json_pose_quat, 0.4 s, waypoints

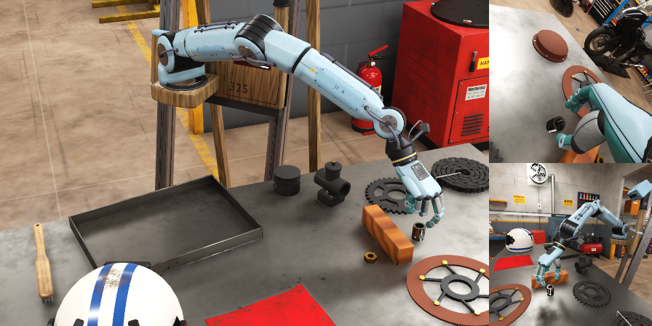R 478 751 72, 0 0 -100, 42 91 0, 47, tips 15 16 125, 24 77 126, 6 78 125, -10 40 66, -22 39 60. Camera 1825 953 998, -77 -38 -52, -44 90 -1
{"arm": {"position": [0.478, 0.751, 0.072], "rotation": [0.001, -0.216, -0.976, 0.001], "gripper": 0.047, "thumb": [0.015, 0.016, 0.125], "index": [0.024, 0.077, 0.126], "middle": [0.006, 0.078, 0.125], "ring": [-0.010, 0.040, 0.066], "little": [-0.022, 0.039, 0.060]}}

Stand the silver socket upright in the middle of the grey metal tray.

{"arm": {"position": [0.477, 0.752, 0.029], "gripper": 0.045, "thumb": [0.015, 0.017, 0.124], "index": [0.024, 0.076, 0.126], "middle": [0.006, 0.077, 0.125], "ring": [-0.010, 0.040, 0.067], "little": [-0.021, 0.038, 0.059]}}
